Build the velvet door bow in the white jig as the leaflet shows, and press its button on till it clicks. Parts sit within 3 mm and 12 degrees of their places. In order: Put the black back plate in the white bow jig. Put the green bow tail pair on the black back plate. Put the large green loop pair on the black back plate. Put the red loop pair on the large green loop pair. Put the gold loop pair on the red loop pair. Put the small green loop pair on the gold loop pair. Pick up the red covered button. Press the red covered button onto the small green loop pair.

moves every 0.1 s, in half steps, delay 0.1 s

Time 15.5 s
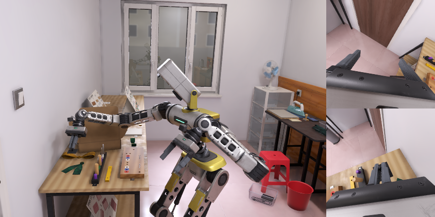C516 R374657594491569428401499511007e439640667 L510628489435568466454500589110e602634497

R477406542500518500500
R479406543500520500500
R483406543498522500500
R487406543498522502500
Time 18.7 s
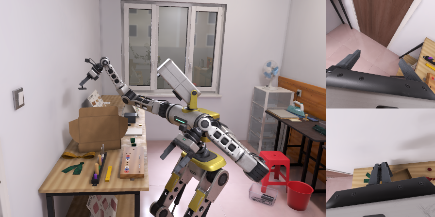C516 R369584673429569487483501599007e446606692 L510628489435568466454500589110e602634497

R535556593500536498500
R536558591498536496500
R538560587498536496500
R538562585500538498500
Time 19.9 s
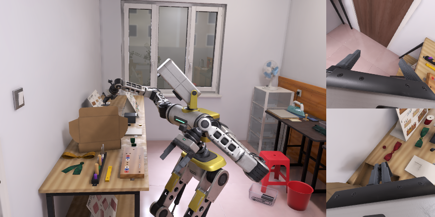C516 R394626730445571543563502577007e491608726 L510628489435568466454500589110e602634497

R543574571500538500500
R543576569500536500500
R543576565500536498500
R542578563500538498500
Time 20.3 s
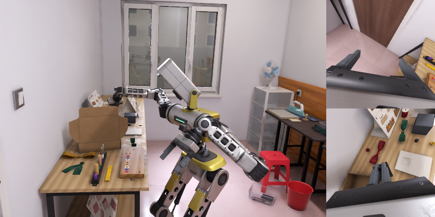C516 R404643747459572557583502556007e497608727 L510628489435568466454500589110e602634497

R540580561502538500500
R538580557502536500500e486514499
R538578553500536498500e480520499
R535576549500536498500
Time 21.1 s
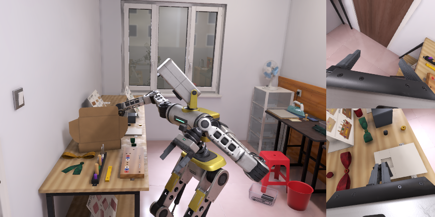C516 R420676770496571571600501505007e489612726 L510628489435568466454500589110e602634497

R511534511502518500500
R508526505502514500500
R504518502500510500500
R502510502500506500500
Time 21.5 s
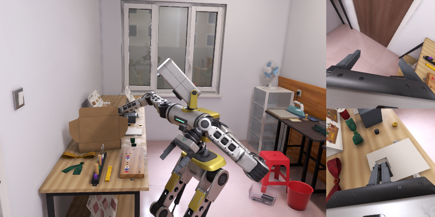C516 R422685773507569572600500490007e482614724 L510628489435568466454500589110e602634497

hold
hold
hold
hold
R501506512494500504500
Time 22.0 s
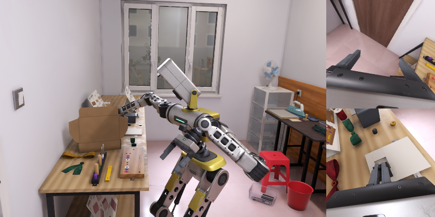C516 R423686773509569571599500488007e481614723 L510628489435568466454500589110e602634497

R504514528489498509500
R505518536489498511500
R506520532489498509500e510510505
R502522522491498507500e504510504
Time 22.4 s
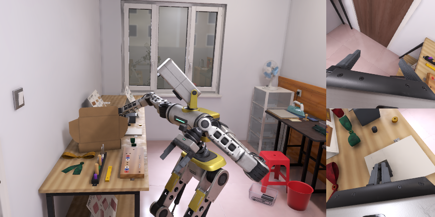C516 R423689779504575566599505488007e482615724 L510628489435568466454500589110e602634497

R501522512494498506500e498506502
R500520504e494506496
R500516502
R502510502
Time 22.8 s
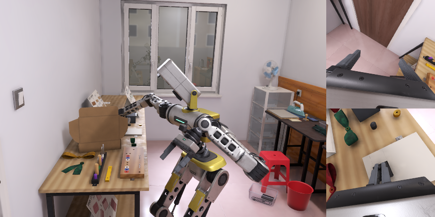C516 R424694782501577563599508489007e482616724 L510628489435568466454500589110e602634497

R504504504
R506502506
R507502509502500496500
R506506504509500493500
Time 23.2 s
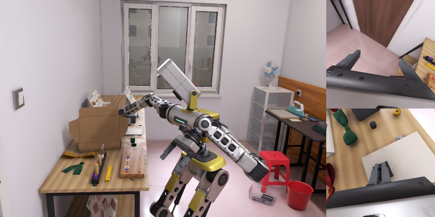C516 R424694783500577564599508489007e482617723 L510628489435568466454500589110e602634497

R502508500515502487500
R500508498515500487500
R498508498511500491500
R498506498
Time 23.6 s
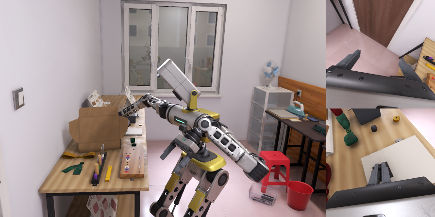C516 R424695782506570571599502490007e477617721 L510628489435568466454500589110e602634497

hold
hold
R500502500500500500500
hold
hold
hold
R500500500
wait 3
R500500500500500500537
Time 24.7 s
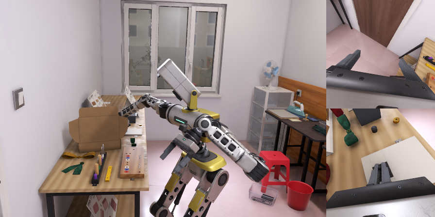C516 R424695782507569572599500490007e475617721 L510628489435568466454500589110e602634497

hold
hold
hold
R500496500
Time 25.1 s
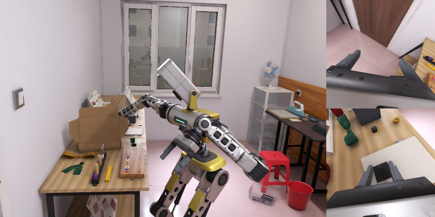C516 R424695782507569572599500490044e475617721 L510628489435568466454500589110e602634497

R500480500
R500458498
R502434498498502500500
R508418501498504500500
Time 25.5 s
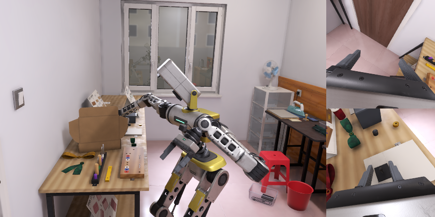C516 R424689782507570571599500490044e478616722 L510628489435568466454500589110e602634497

R518410499500504500500
R526406498500506500500e551486516
R534404500498506500500
R538404503498506500500
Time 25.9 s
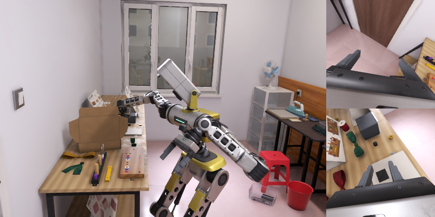C516 R428668781510571570599500486044e489612726 L510628489435568466454500589110e602634497

R542406503500506500500
R542408503500506500500
R544408505498504500500
R546410507498504500500e536480501
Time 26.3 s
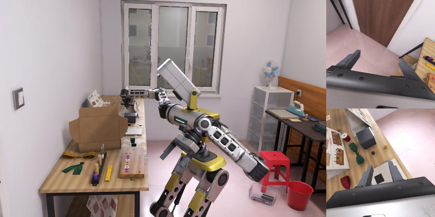C516 R437647782512571569598501482044e499607727 L510628489435568466454500589110e602634497

R547410509500506498500e530480498
R547412509500506498500e526474496
R545416509500506500500e522474496
R543424509
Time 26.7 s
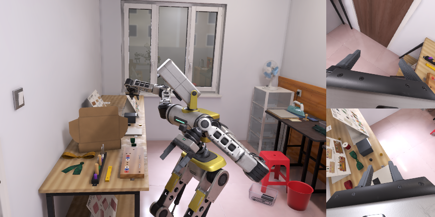C516 R447627784515572568598500478044e507601727 L510628489435568466454500589110e602634497

R538434507500504500500
R534440506
R528450506500504500500
R524458506
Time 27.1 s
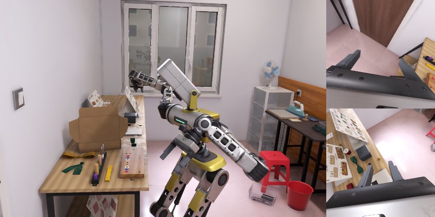C516 R456612785517572568597500476044e511596726 L510628489435568466454500589110e602634497

R518466505500502498500
R514476503
R508488501500502500500
hold
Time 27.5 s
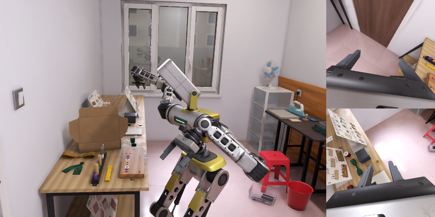C516 R459606786518572567597500474044e512592724 L510628489435568466454500589110e602634497

hold
hold
B500500502
B500500509
B500500519
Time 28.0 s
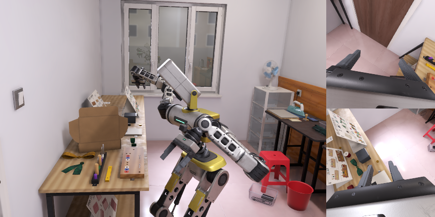C516 R458606786518572567597500474044e512592724 L511628489435568466453500588110e602634497

B500500529
R498500500 L502500500 B500500537
B500500545
R498500498 B500500552
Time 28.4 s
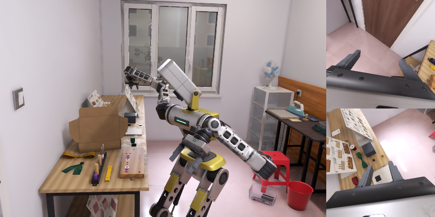C516 R442606776511572569599500484044e503592721 L523628486439568460445500583110e612634502

L500500498 B500500559
R498500500 B500500565
B500500570
L502500501 B500500574
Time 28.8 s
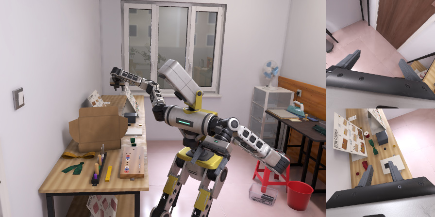C516 R414606752498572569600500503044e484592710 L548628483448568449430500572110e631634514

B500500577
R501498498 B500500579
B500500579
R500500500 B500500579
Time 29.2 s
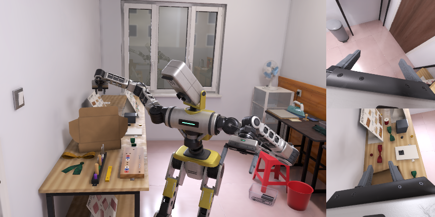C516 R385605715482572567596500526044e464592692 L580628486461568438415500553110e653634536

B500500577
B500500575
B500500571
B500500566
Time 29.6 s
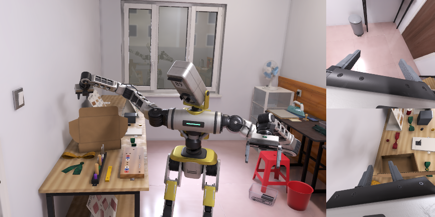C516 R366606673467572561588500548044e448592669 L610628497477568430405500531110e669634563

B500500560
B500500553
R499500503 B500500546
L499500498 B500500538
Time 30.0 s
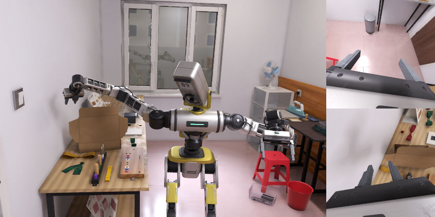C516 R359605639456572554578500563044e440592648 L631628509490568428401500514110e677634586

B500500529
R501500502 B500500520
B500500511
R499500503 L497500499
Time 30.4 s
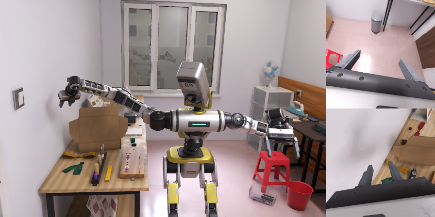C516 R358605624452572550572500569044e438592638 L639628516496568427400500506110e679634598

R499502503
hold
hold
hold
R503522501500504500500
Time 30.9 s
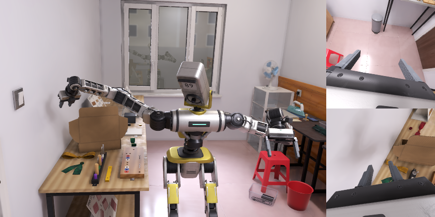C516 R358606624452572550572500569044e438592638 L639628516496568427400500506110e679634598

R506546499500508500500
R509566500500510500500
R512578501500512500500
R515590499500514500500
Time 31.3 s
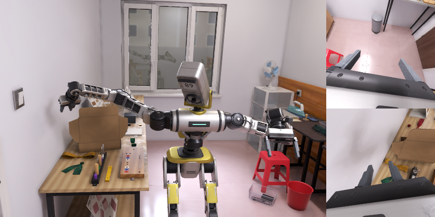C516 R359615624454572553575500566044e438595639 L639628516496568427400500506110e679634598

R520596499500514500500e496538511
R520598499500516500500e495540507
R520598499500516500500e496536504
R521598498502516499500e492532497
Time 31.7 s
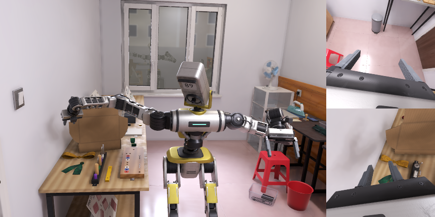C516 R363636624460571558582500557044e437603642 L639628516496568427400500506110e679634598

R523598497502516499500e489528492
R524598495500518500500e488512486
R524596495500518500500
R524590495500518500500
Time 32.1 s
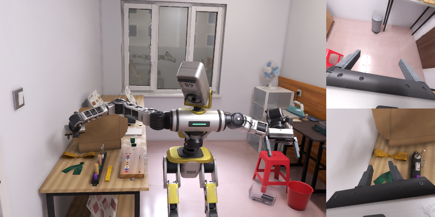C516 R368658624468571563589500545044e435609640 L639628516496568427400500506110e679634598

R521584494500518500500
R518574495500516500500
R514566497500516500500
R512556501500514500500e487526482
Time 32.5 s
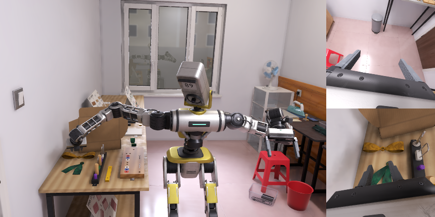C516 R373677623476570567594500533044e432614635 L639628516496568427400500506110e680634598

R508548503500512500500e491528482
R504538504500512500500
R501528506500510500500
R500514504
